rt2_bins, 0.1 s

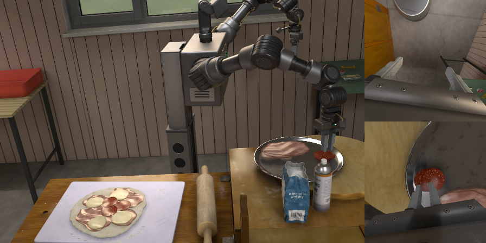R 576 -491 167, -5 -3 -100, -84 -54 5, 19. L 478 296 308, 0 0 -100, 0 100 0, 110. Base. Camera 378 -1934 978, -22 88 -43, 98 20 -9

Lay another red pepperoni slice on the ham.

0 129 126 127 128 128 128 212 128 128 128 128 128 128 0 128 128 128
